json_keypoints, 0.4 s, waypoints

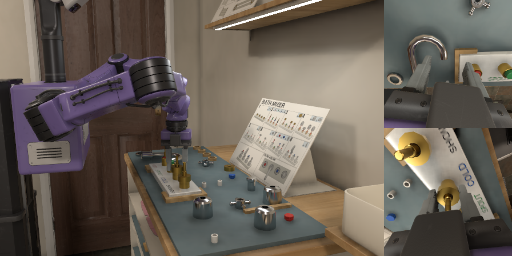R 414 -75 76, 0 0 -100, -96 28 0, 40. L 459 171 124, 0 0 -100, -15 -99 0, 60. Base. Camera 226 -1140 395, 22 96 -17, 98 -22 -1
{"right": {"points": [414.7, -75.2, 196.2, 443.3, -83.9, 76.1, 385.5, -66.8, 76.3]}, "left": {"points": [459.3, 170.7, 243.5, 453.0, 131.9, 123.4, 465.0, 210.7, 123.7]}, "base": [0.0, 0.0, 0.000]}

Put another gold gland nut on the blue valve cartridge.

{"right": {"points": [414.0, -75.2, 193.6, 426.1, -97.1, 73.5, 401.5, -53.4, 73.6]}, "left": {"points": [459.1, 170.8, 243.6, 452.7, 132.0, 123.4, 464.8, 210.8, 123.8]}, "base": [0.1, 0.0, 0.000]}
